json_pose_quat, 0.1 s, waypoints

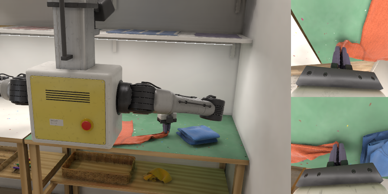R 514 -304 819, 0 0 -100, 47 -88 0, 3. L 516 281 902, 0 0 -100, -31 -95 0, 4. Base. Camera -984 -388 1456, 95 13 -29, 14 -99 3
{"right": {"position": [0.514, -0.304, 0.819], "rotation": [0.001, 0.971, 0.240, 0.000], "gripper": 0.003}, "left": {"position": [0.516, 0.281, 0.902], "rotation": [0.002, -0.988, 0.155, -0.001], "gripper": 0.004}, "base": [0.000, 0.000, 0.000]}

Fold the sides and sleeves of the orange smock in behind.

{"right": {"position": [0.514, -0.304, 0.820], "rotation": [0.000, 0.972, 0.237, -0.001], "gripper": 0.000}, "left": {"position": [0.516, 0.234, 0.941], "rotation": [-0.002, -0.991, 0.137, 0.000], "gripper": 0.006}}
